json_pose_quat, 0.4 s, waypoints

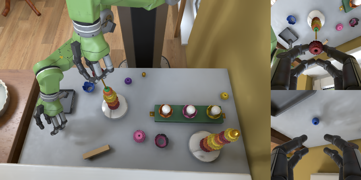R 477 -487 76, 49 -35 -80, 58 82 0, 38, tips 18 -27 146, 18 27 147, -18 27 147, -18 -27 147. L 422 -237 326, 18 -19 -97, 72 69 0, 26, tips 18 21 146, 18 -22 147, -18 -7 142, -18 8 142. Base. Camera 697 -135 753, -43 2 -90, 16 99 -5
{"right": {"position": [0.477, -0.487, 0.076], "rotation": [0.300, 0.288, 0.904, -0.097], "gripper": 0.038, "thumb": [0.018, -0.027, 0.146], "index": [0.018, 0.027, 0.147], "middle": [-0.018, 0.027, 0.147], "ring": [-0.018, -0.027, 0.147]}, "left": {"position": [0.422, -0.237, 0.326], "rotation": [0.121, 0.390, 0.911, -0.050], "gripper": 0.026, "thumb": [0.018, 0.021, 0.146], "index": [0.018, -0.022, 0.147], "middle": [-0.018, -0.007, 0.142], "ring": [-0.018, 0.008, 0.142]}, "base": [0.000, 0.000, 0.000]}

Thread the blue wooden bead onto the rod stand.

{"right": {"position": [0.477, -0.488, 0.076], "gripper": 0.032, "thumb": [0.018, -0.024, 0.146], "index": [0.018, 0.023, 0.146], "middle": [-0.018, 0.022, 0.146], "ring": [-0.018, -0.022, 0.146]}, "left": {"position": [0.422, -0.236, 0.299], "rotation": [0.118, 0.386, 0.913, -0.053], "gripper": 0.011, "thumb": [0.018, 0.011, 0.143], "index": [0.018, -0.007, 0.142], "middle": [-0.018, -0.006, 0.142], "ring": [-0.018, 0.007, 0.142]}}
